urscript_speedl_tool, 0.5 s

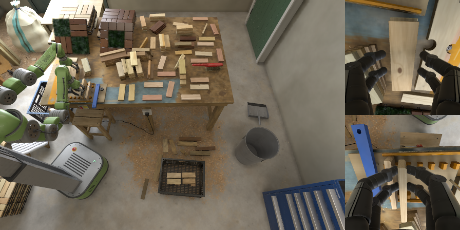R -708 1237 817, 5 100 0, -100 5 -1, 9, tips 18 -13 146, 18 13 146, -18 13 145, -18 -12 146. L -840 1263 1054, 0 100 -1, -99 0 -15, 61, tips 18 39 146, 18 -38 146, -18 -39 146, -18 39 146. Base. Camera 2091, 1 89 45, 100 -2 0

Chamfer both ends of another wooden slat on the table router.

speedl(in_tool([0.000, 0.006, 0.056, 0.05, 0.00, -0.01]), a=5) # right
rq_move(255) # right
set_thumb([0.000, 0.000, 0.000]) # right
set_index([0.000, 0.000, 0.000]) # right
set_middle([0.000, 0.000, 0.000]) # right
set_ring([0.000, 0.000, 0.000]) # right
speedl(in_tool([-0.001, 0.001, 0.023, 0.00, 0.00, 0.00]), a=5) # left
rq_move(166) # left
set_thumb([0.000, -0.020, 0.000]) # left
set_index([0.000, 0.019, 0.000]) # left
set_middle([0.000, 0.019, 0.000]) # left
set_ring([0.000, -0.020, 0.000]) # left
set_base([0.000, 0.000, 0.000])
